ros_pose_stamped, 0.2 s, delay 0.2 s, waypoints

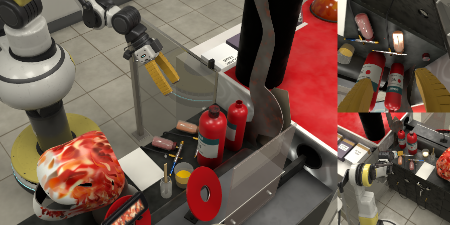R 272 -570 184, 20 -62 -76, 79 56 -26, 73. Camera -337 -1328 1050, 43 55 -71, 78 -63 -2
pose: {position: {x: 0.2725, y: -0.5700, z: 0.1838}, orientation: {x: 0.389, y: 0.852, z: -0.260, w: 0.234}}
gripper: {position: 0.0731}

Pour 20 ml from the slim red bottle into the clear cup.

pose: {position: {x: 0.3076, y: -0.6254, z: 0.1809}, orientation: {x: 0.477, y: 0.763, z: -0.324, w: 0.291}}
gripper: {position: 0.0729}
